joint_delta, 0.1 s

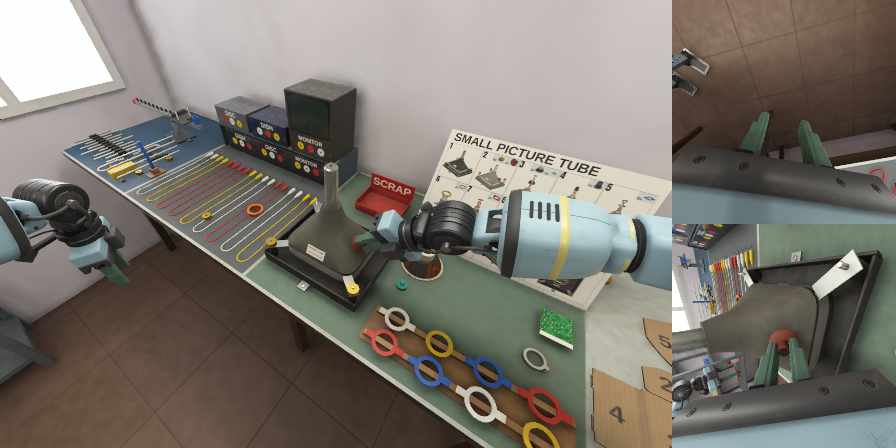R joints 111 39 -105 98 -109 24 88, 593 -67 105, 43 62 -66, -12 -68 -72, 16. L joints 113 60 -103 73 -87 73 -48, 550 488 59, 0 1 -100, 88 48 0, 42. Torso joints 404. Base. Head 0 44. Camera 197 0 553, 72 0 -70, -1 -100 0

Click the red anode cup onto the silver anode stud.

R493487501484499498499491 L498497500494502500496500 B500500500
